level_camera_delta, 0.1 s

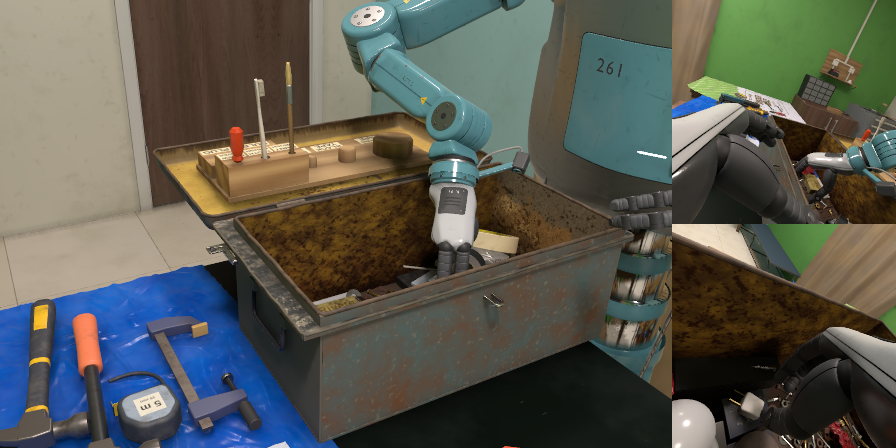R 169 479 754, 8 99 -7, -30 -4 -95, 30, tips 15 25 124, 21 69 125, 4 69 125. L 357 316 683, -60 39 70, 79 12 61, 96, tips 15 12 123, 21 -106 124, 4 -106 125. Base. Camera 1321, 1 45 89, 100 -2 0

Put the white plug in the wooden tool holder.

R500503500t500501500m500500500 L500500500 B500500500
